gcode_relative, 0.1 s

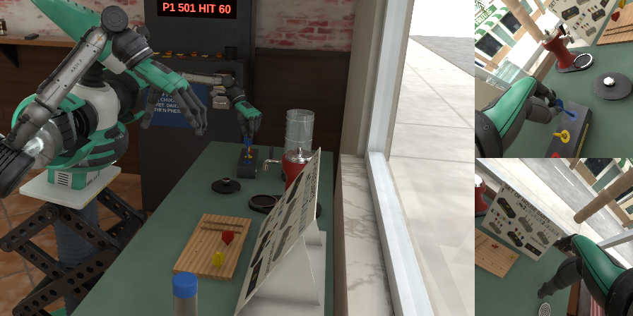R 403 -327 406, 0 0 -100, 100 0 0, 96, tips 15 -12 123, 21 106 124, 4 106 125, -13 107 122, -28 104 102. L 467 392 149, 8 -9 -99, -79 60 -12, 0, tips 15 -39 123, 16 -54 125, 6 -45 63, -10 -43 56, -22 -42 50. Base. Camera 662 -1153 669, -14 92 -36, 99 16 2

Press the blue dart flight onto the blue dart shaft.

T2 G91 G1 X0.1 Y0.0 Z-1.3
